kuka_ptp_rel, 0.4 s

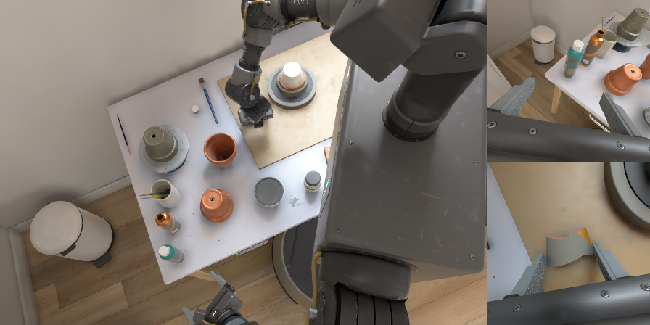R joints 56 29 -121 85 -49 -42 31, 388 -320 30, 14 -28 -95, -89 -46 0, 71. L joints 12 64 -79 123 29 -30 -136, 383 285 213, 71 -34 -61, -42 -91 0, 100. Torso joints 945. Base. Camera 161 253 1212, 18 -32 -93, -97 -23 -11

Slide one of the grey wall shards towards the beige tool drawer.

R: PTP_REL {A1 -3.18, A2 -4.21, A3 2.34, A4 2.69, A5 -6.87, A6 -4.99, A7 8.43}
R: GRIP(60.9)
L: PTP_REL {A1 -0.01, A2 -0.03, A3 0.00, A4 0.03, A5 0.03, A6 -0.05, A7 -0.06}
